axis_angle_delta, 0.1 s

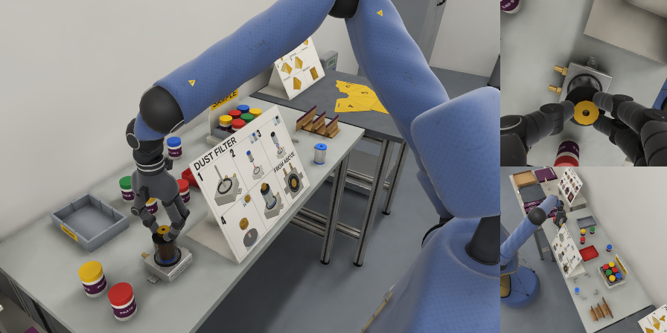R 656 148 134, 0 0 -100, -90 -43 1, 20, tips 0 -22 176, 15 20 177, -15 22 178. Base. Camera 46 486 774, 56 -60 -56, -73 -69 1

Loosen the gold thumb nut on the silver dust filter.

position: -0.3 0.2 0.1; rotation: 0.02 0.00 1.00 25.5; gripper: 0.6; thumb: 0.0 1.6 -0.6; index: 0.0 -1.0 -0.3; middle: 0.0 -1.1 -0.3
base: 0.0 0.0 0.0
